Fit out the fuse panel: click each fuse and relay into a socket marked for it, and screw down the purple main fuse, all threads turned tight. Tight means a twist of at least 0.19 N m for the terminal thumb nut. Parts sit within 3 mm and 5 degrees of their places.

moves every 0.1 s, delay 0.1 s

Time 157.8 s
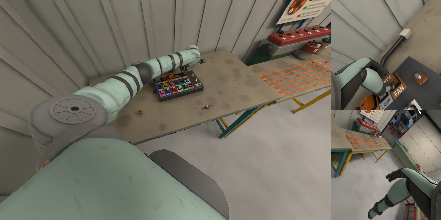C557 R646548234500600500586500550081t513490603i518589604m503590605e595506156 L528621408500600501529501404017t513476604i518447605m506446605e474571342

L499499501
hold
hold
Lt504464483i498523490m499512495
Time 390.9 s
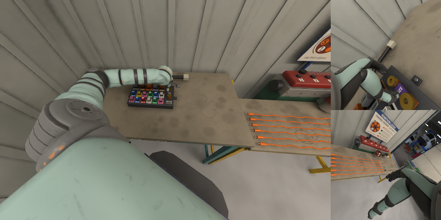C556 R648549236500600500586500550081t513490603i518589604m503590605e591498159 L506628382500600500477500403064t513501602i518424606m504424605e429573337

L499461485499497500500t500493503
L498464475499497500500t500491504
L498468468500497500500t500492503
L497472466500497500500t499495501
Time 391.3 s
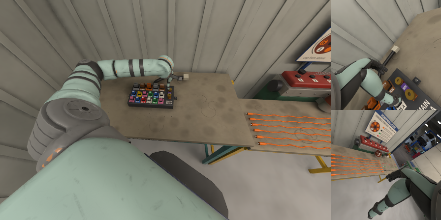C556 R648549237500600500586500550081t513490603i518589604m503590605e592498160 L505612376500600500480500402065t514502604i518424606m504424605e427564340

L496475468499498500500
L497479472499498501500
L498485481t499500500
L499493491
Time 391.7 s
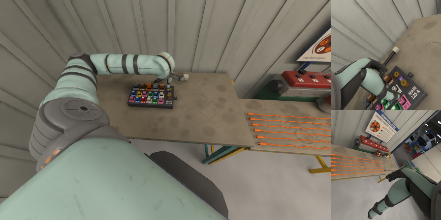C556 R648549237500600500586500550081t513490603i518589604m503590605e592498160 L504602362500600500484500401060t513497605i518424606m504424605e425558340

hold
hold
L499499500
hold
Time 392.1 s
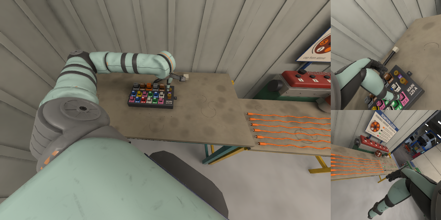C556 R648549237500600500586500550081t513490603i518589604m503590605e592498160 L504600360499600500484500401060t513497605i518424606m504424605e425557340

hold
hold
hold
hold
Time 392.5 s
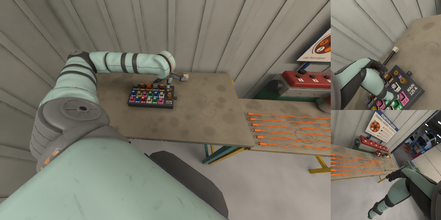C556 R648549237500600500586500550081t513490603i518589604m503590605e592498160 L504600360500600500484500401060t513497605i518424606m504424605e426557341

hold
hold
hold
hold
